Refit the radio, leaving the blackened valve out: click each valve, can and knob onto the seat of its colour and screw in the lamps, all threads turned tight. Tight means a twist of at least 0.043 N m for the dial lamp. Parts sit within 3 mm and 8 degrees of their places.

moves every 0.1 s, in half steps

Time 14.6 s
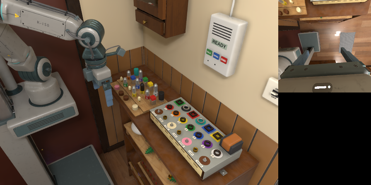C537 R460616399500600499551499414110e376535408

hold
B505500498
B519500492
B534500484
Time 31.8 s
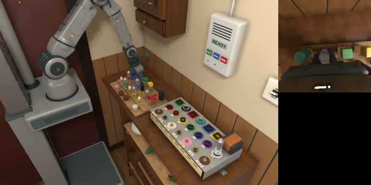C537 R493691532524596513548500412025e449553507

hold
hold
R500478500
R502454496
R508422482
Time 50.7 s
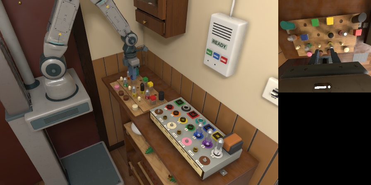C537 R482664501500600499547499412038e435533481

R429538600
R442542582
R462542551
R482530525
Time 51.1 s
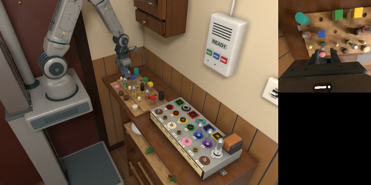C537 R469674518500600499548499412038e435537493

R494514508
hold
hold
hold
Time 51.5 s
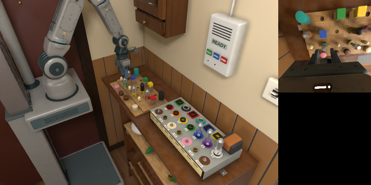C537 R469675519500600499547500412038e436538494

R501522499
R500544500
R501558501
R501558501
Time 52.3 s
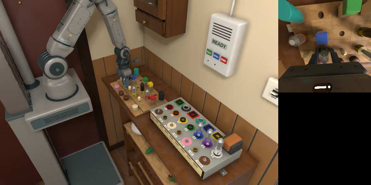C537 R469691519500600499548500412038e447548502

hold
R499500499500500500462
hold
hold
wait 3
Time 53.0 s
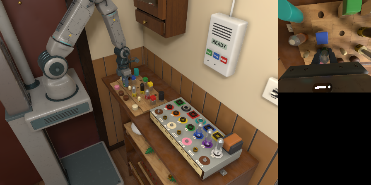C537 R469691519500600500548500412025e447548502

R500478500
R503452497
R511422482
R526406463
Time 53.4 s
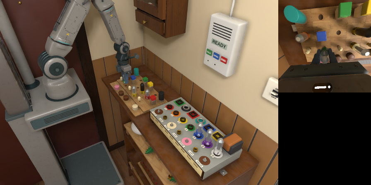C537 R470682518500600499548500412025e441542497

R547414438
R562436416
R572458404
R575474399
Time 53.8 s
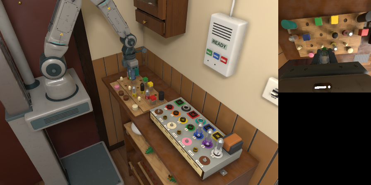C537 R480668504500600500548500412025e437534481

R576486396
R576494396
R578496396
R578498396
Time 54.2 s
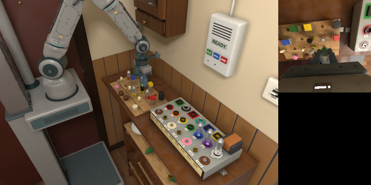C537 R499665479499600500548501412025e444537470

R577498397
R577498397
R577496397
R576496396
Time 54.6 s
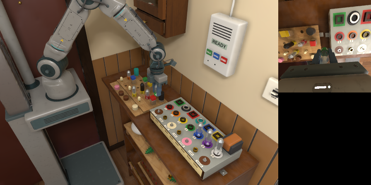C537 R516664457499600500548501412025e453543459

R576498396
R577500397
R577502397
R577504397
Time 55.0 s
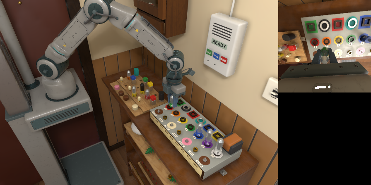C537 R532664434499600500548501412025e462554448

R575512399
R571520406
R550528433
R530530462
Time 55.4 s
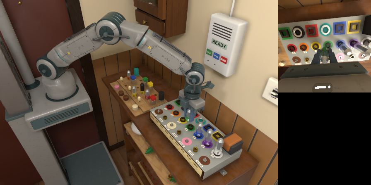C537 R546668415499600501547501412025e471570438

R513518485
hold
hold
hold
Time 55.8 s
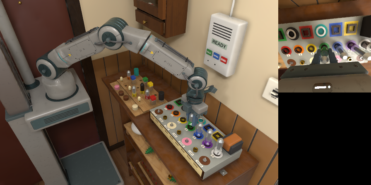C537 R548671413500600500547500412025e472573437

hold
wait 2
R500500503
hold
hold
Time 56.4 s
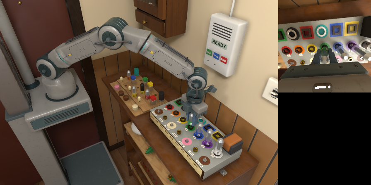C537 R548671413500600500547500412025e472573437

hold
R500510500
R500522500
R500532500
R500534500
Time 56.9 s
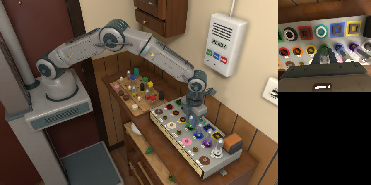C537 R548675413499600500547501412025e473575436

R501536501
R500542503
R500544503
hold
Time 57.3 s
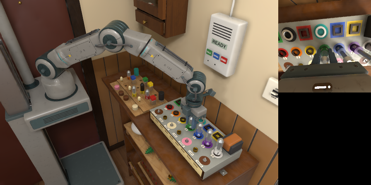C537 R548676413501600500547500412025e474576436

hold
R500528503
R500512503
R500502503
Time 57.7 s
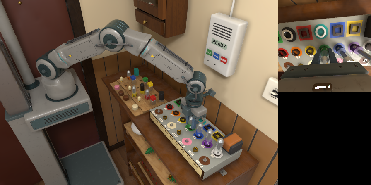C537 R548676413500600500547500412025e474575436

R500494503
hold
hold
R500494503501500501513
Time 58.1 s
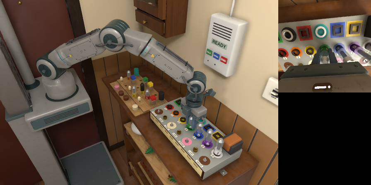C537 R548676413500600500547500412028e473575436

hold
hold
hold
R499488499
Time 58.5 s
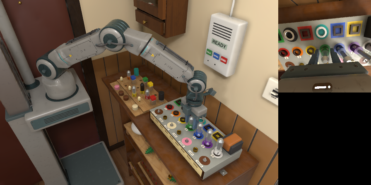C537 R548675414500600501547501412038e473575436

R500470500
R499440501
R497412503
R485404516
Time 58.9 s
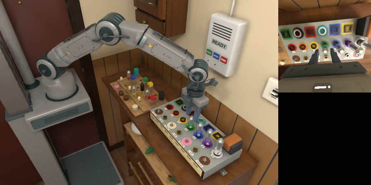C537 R548660414500600500547500412038e470569437

R467422541
R447452567
R431478585
R423498594
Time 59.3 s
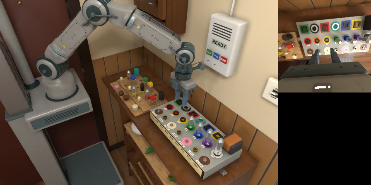C537 R535651429500600500547500412038e460553445

R422510595
R423516594
R423520594
R423522594
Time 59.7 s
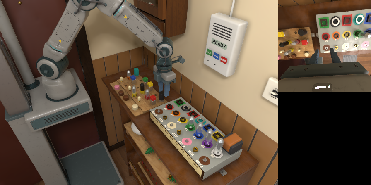C537 R521654447500600500547500412038e450542455

R423524594
R423524594
R423524594
R425526593
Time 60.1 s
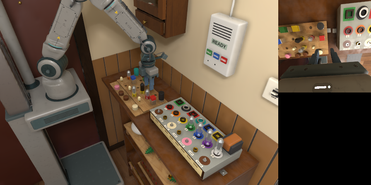C537 R502660470500600500547500412038e443536464

R425528593
R428534590
R431542587
R443544571
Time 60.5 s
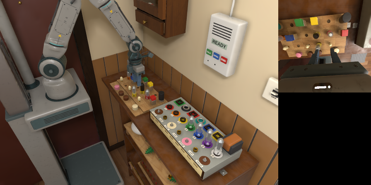C537 R486668489500600500548500412038e440535474

R464540544
R482528519
R494514505
hold
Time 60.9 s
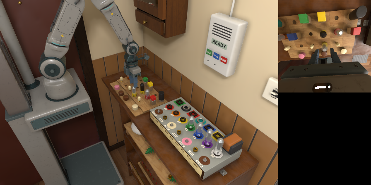C537 R483673493500600500547500412038e442537478

hold
hold
hold
R500522500
R500546500
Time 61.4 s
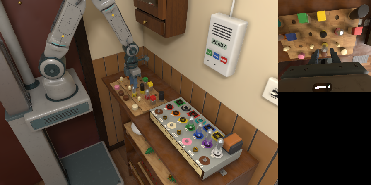C537 R483676493500600500547500412038e444538478

R501564501499500501500
R501570501
R500560500
R501544499
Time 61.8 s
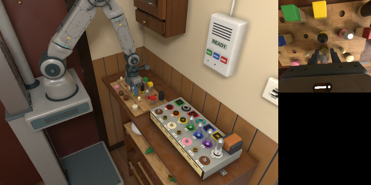C537 R483688493499600499547500412038e454546483

R501522499
hold
hold
R500500500500500500462
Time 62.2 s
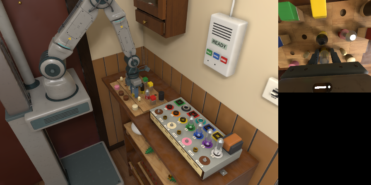C537 R483691493499600499547500412038e456549483

R500500500
hold
hold
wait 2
R500480500
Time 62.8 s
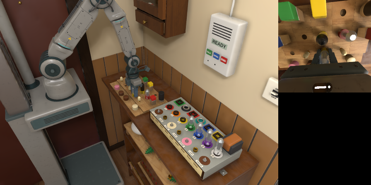C537 R483691493499600499547500412025e456549483

R502458496
R517442480
R535436458
R557444435
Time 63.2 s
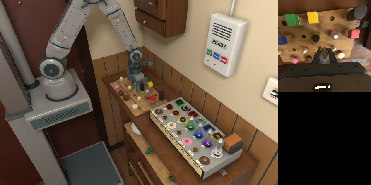C537 R487680488499600499547500412025e450542477

R569458418
R578472410
R579480409
R579484409
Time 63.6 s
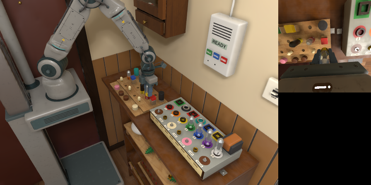C537 R505672468499600500547501412025e452542465

R581486407
R579488406
R579490406
R579490409
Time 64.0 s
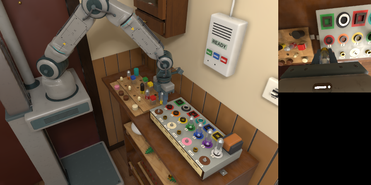C537 R522670447499600500547501412025e458549454

R579492409
R579494409
R575500416
R555506436
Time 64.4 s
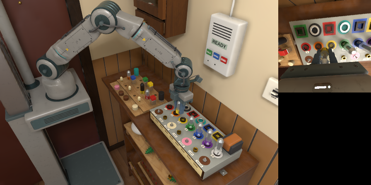C537 R539669429498600500547501412025e466560444

R534510461
R516506482
hold
R500500500
hold
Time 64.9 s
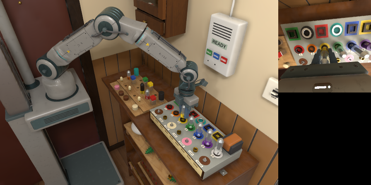C537 R542671425499600500547500412025e469565441

R500502500
R500512500
R500522500
R500530500
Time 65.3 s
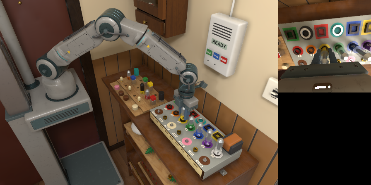C537 R542674425499600500547501412025e470566441

R500532500
R500532500
R501540501
R501542501
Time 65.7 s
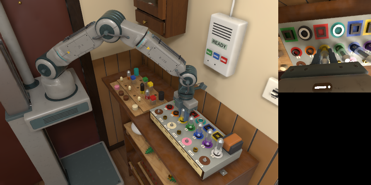C537 R542676425500600500547500412025e471568441

hold
hold
R501526501
R501512501
R500502500
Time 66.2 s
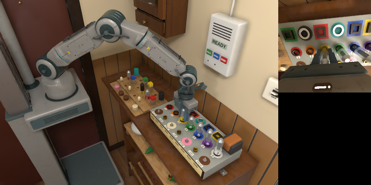C537 R542676425499600500547500412025e471568441

R500494500
hold
hold
R501494501501500501513
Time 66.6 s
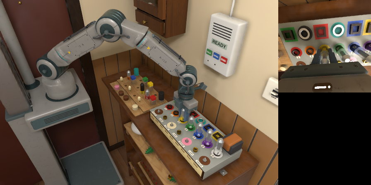C537 R542676425499600500547500412025e470567441

hold
hold
hold
R499488501
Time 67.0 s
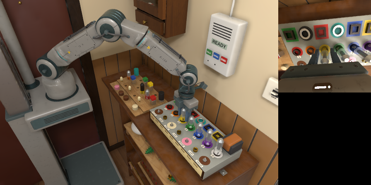C537 R542675425499600500547501412038e470567441

R497466500
R497432500
R500398500
R495392507
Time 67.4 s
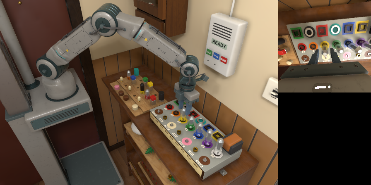C537 R542661425499600500547501412038e466561442

R482416519
R461456544
R437492571
R421518591
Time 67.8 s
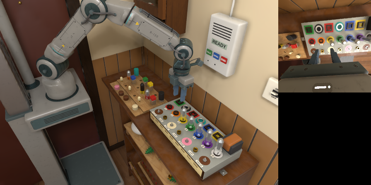C537 R536649432499600500547501412038e457549447

R416532595
R416540595
R418542597
R420540600
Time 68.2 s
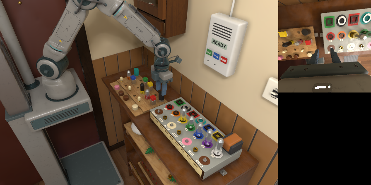C537 R518656452499600500547500412038e449541457

R423536603
R427530604500500500500
R430526607
R434522612
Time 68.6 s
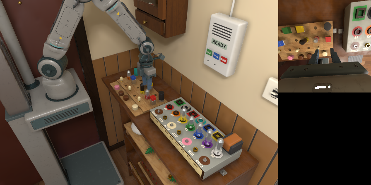C537 R500664477500600500547500412038e444537468

R438518616
R444512619
R446508622
R450504624
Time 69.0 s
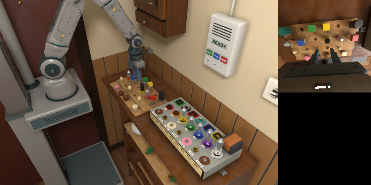C537 R487667503499600499547500412038e441536481

R453504624
R456510624e493514558
R458518623e499520561
R464526600e501524561
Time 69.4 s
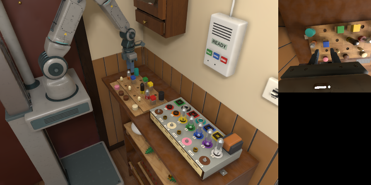C537 R477669530499600499547499412038e439539495

R476532565
R487528531
R495514510
hold
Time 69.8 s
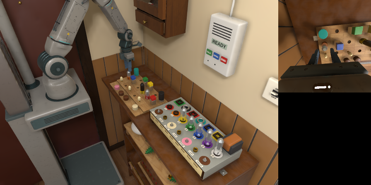C537 R474675539499600499547499412038e440543502

R500500500
hold
hold
hold
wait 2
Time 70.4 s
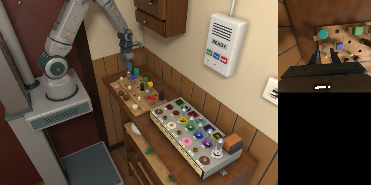C537 R474675539499600499547500412038e440543502

R501522499
R501544499
R501558499
R501558499
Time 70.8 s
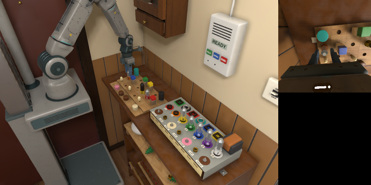C537 R474684538499600499547500412038e444548506

R501550499
R500538500
R500520500
R500506500
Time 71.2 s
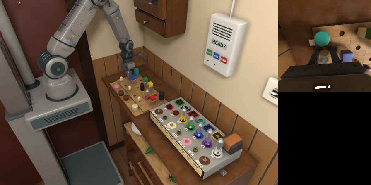C537 R474691539499600499547500412038e447553509

hold
R500500500500500500462
hold
hold
hold
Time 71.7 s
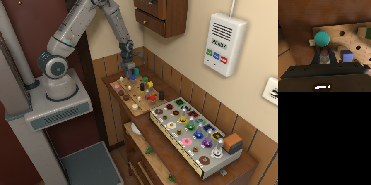C537 R474691539499600499547500412025e447553509

hold
hold
R499478499
R499450496
R498418483
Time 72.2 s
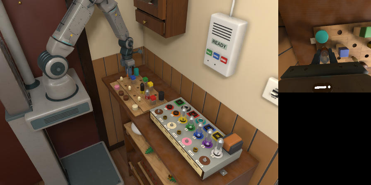C537 R474686538499600499547500412025e445550507

R497404464
R499426431
R506460400
R528486385
